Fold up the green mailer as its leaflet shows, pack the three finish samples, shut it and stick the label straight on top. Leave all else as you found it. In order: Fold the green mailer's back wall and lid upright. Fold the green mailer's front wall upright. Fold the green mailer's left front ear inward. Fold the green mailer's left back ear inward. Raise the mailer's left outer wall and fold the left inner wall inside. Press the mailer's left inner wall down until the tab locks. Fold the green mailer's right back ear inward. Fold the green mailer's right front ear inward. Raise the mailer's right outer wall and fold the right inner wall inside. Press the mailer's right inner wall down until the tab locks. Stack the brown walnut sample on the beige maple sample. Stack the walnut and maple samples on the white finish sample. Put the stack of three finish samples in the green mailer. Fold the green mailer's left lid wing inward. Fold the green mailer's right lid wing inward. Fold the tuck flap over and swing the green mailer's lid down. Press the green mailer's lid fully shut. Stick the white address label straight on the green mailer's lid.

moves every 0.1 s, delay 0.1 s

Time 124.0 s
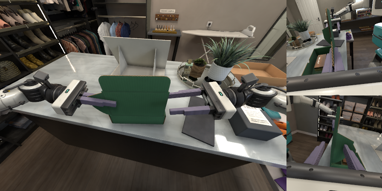C545 R522571309402521506506497600063e635543248 L476573311598521497497503400003e368544252 E500545

R472500499500500500460
R476500498500500500475
R487500498
R496500498
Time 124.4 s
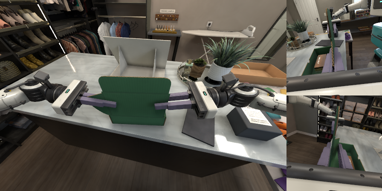C545 R510571309402521506506497600024e632544256 L476573310598521496495503400003e368544252 E500545

hold
R500500500500500500480
R500500500
hold
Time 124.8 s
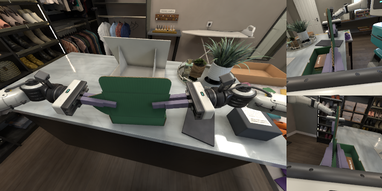C545 R509571309402521507506498600010e631544257 L476573310598520495495503400003e368544253 E500545

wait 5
L500500500500500500533
hold
hold
hold
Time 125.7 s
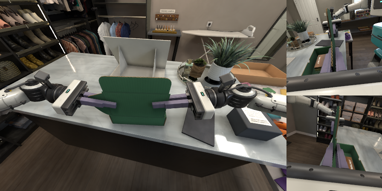C545 R509571309402521507507498600009e631544257 L476573310598520496495503400019e368544252 E500545

hold
hold
L489500501500500500503
L470500503
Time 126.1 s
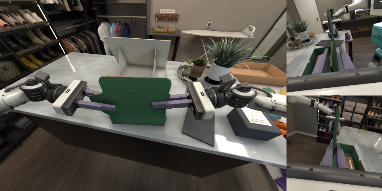C545 R509571309402521507506498600009e631544257 L476573310598520495495503400039e368544252 E500545

L456500504500500500503
L452501503
L454501501500501500505
L457500497
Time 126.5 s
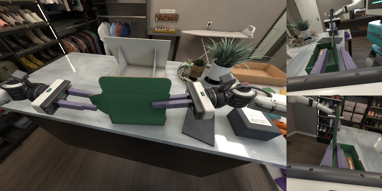C545 R509571309402521507506498600009e631544257 L457573312598521496495503400047e366544246 E500545

L468500484500500500514
L485500467
L504499464500500500503
L522499477
